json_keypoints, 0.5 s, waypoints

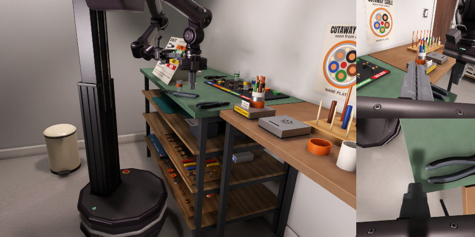R 412 -83 947, 0 1 -100, 88 47 0, 0. L 307 105 1052, 94 -34 0, -34 -94 0, 0. Base. Camera 631 -1098 1187, -25 90 -35, 96 27 2
{"right": {"points": [412.1, -83.4, 1067.2, 403.4, -87.2, 947.2, 421.1, -77.9, 947.3]}, "left": {"points": [193.9, 146.6, 1051.7, 303.2, 95.9, 1051.5, 310.1, 115.0, 1051.6]}, "base": [0.0, 0.0, 0.000]}

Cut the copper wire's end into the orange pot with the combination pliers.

{"right": {"points": [411.7, -83.1, 1067.4, 403.1, -86.8, 947.3, 420.8, -77.5, 947.4]}, "left": {"points": [193.4, 146.9, 1051.9, 302.8, 96.4, 1051.7, 309.6, 115.2, 1051.7]}, "base": [-8.5, -26.9, 0.158]}
